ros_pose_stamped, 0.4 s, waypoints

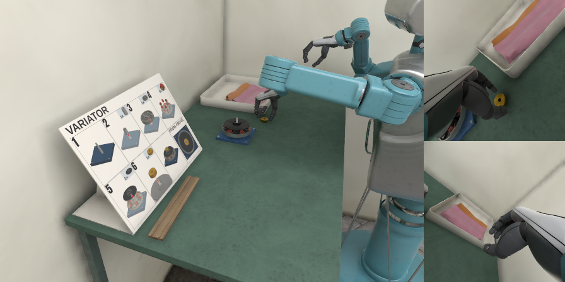R 533 -170 204, 34 5 -94, 93 15 35, 24, tips 15 27 124, 21 66 125, 4 66 125. L 574 101 26, 0 -1 -100, -98 -21 0, 24, tips 15 -19 125, 15 -74 125, 6 -43 74. Base. Camera -22 1084 565, 58 -64 -50, -74 -67 0
right_pose: {position: {x: 0.5334, y: -0.1701, z: 0.2041}, orientation: {x: 0.639, y: 0.749, z: 0.133, w: 0.116}}
right_gripper: {position: 0.0244}
right_thumb: {thumb_x: 0.0149, thumb_y: 0.0269, thumb_z: 0.1242}
right_index: {index_x: 0.0210, index_y: 0.0664, index_z: 0.1250}
right_middle: {middle_x: 0.0042, middle_y: 0.0663, middle_z: 0.1251}
left_pose: {position: {x: 0.5741, y: 0.1010, z: 0.0259}, orientation: {x: 0.779, y: -0.627, z: 0.002, w: 0.002}}
left_gripper: {position: 0.0243}
left_thumb: {thumb_x: 0.0150, thumb_y: -0.0192, thumb_z: 0.1247}
left_index: {index_x: 0.0151, index_y: -0.0736, index_z: 0.1253}
left_middle: {middle_x: 0.0061, middle_y: -0.0434, middle_z: 0.0743}
base: {forward: 0.0000, left: 0.0000, turn_left: 0.000}

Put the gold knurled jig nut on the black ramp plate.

right_pose: {position: {x: 0.5334, y: -0.1699, z: 0.2042}, orientation: {x: 0.639, y: 0.749, z: 0.133, w: 0.116}}
right_thumb: {thumb_x: 0.0151, thumb_y: 0.0272, thumb_z: 0.1245}
right_middle: {middle_x: 0.0043, middle_y: 0.0655, middle_z: 0.1253}
left_pose: {position: {x: 0.5742, y: 0.1010, z: 0.0178}, orientation: {x: 0.781, y: -0.624, z: 0.002, w: 0.002}}
left_gripper: {position: 0.0253}
left_thumb: {thumb_x: 0.0153, thumb_y: -0.0188, thumb_z: 0.1239}
left_index: {index_x: 0.0145, index_y: -0.0747, index_z: 0.1253}
left_middle: {middle_x: 0.0060, middle_y: -0.0434, middle_z: 0.0749}
